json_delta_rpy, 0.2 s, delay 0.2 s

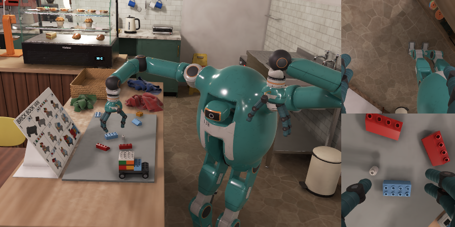R 410 -430 96, 0 1 -100, 98 -21 0, 76, tips 0 -47 145, 12 46 146, -12 46 146. L 286 319 340, 0 0 -100, 0 -100 0, 126, tips 0 75 145, 12 -74 147, -12 -74 147. Base. Camera 1292 769 807, -68 -62 -39, -69 72 5

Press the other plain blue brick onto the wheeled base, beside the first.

{"right": {"position": {"x": -3.1, "y": -10.5, "z": -3.0}, "rotation": {"roll": 0.3, "pitch": 0.0, "yaw": -1.1}, "grip": 0.61}}
